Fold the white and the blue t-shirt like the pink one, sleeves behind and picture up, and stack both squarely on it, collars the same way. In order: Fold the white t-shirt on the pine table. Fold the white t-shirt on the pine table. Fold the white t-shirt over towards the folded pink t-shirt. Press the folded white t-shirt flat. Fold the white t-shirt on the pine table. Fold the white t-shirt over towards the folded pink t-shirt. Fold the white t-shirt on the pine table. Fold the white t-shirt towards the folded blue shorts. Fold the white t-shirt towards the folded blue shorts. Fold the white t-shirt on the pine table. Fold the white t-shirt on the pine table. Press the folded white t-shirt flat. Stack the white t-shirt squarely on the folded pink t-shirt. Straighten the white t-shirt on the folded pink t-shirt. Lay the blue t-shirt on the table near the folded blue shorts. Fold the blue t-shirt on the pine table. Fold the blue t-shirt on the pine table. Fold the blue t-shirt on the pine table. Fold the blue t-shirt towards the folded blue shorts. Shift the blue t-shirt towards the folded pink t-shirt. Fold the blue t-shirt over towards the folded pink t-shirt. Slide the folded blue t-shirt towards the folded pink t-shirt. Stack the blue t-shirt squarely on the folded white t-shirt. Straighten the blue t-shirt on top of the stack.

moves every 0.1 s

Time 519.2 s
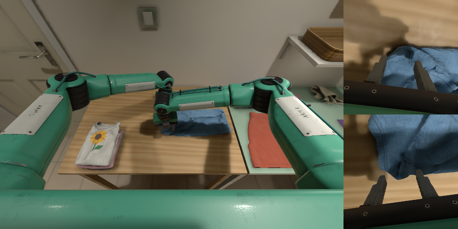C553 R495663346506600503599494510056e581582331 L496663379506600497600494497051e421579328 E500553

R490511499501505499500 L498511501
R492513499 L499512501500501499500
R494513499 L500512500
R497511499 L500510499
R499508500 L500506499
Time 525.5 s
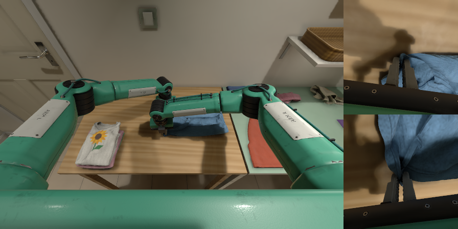C553 R491672346507600504600493506008e575588330 L496672380507600496600492495007e423584327 E500553

L499503499
R500502499
hold
hold
R500501499500500500490 L499502499
hold
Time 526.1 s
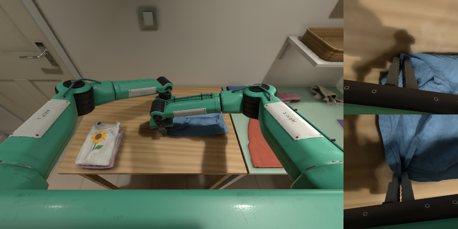C553 R491672346506600504600493506004e575588330 L496672380507600496600493495007e424584327 E500553

R500502500
hold
hold
L499503499
hold
hold
hold
hold
hold
L499502499
hold
hold
L499503499
hold
hold
L499502499
hold
L499503499
hold
hold
hold
L499502499
hold
L499503499
hold
R500501499
hold
R500502500
hold
L499502499
hold
L499503499
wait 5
L499502499
hold
L499503499
hold
hold
hold
hold
L499502499
hold
L499503499
hold
hold
R502495499500501501500 L499497499500499501500
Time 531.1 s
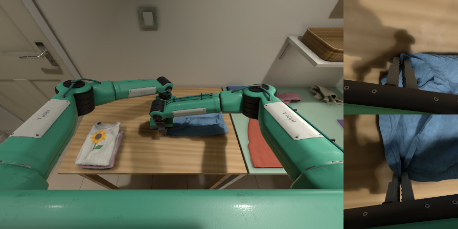C553 R491672346507600504600493506004e575588330 L496672380507600496600493495007e424584327 E500553

R503488499 L500491499500499502500
R504480499499501502500 L502483499500498503495
R505473499499502503500 L504476498501498503500
R507470499500502503500 L505472499501498503500
R507470499e514484502 L505473499500499503500
